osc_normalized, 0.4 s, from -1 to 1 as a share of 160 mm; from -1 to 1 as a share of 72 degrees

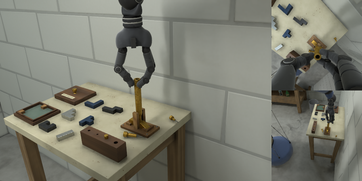R 858 -52 185, 0 0 -100, 55 -83 0, 10, tips 0 -18 176, 15 17 178, -15 11 177. Camera 187 -532 509, 74 54 -40, 56 -83 -7

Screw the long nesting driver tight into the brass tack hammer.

[0.014, 0.002, 0.000, 0.000, 0.001, -0.626, 1.00, 0.000, 0.023, -0.011, 0.000, -0.025, -0.008, 0.000, -0.015, -0.005]
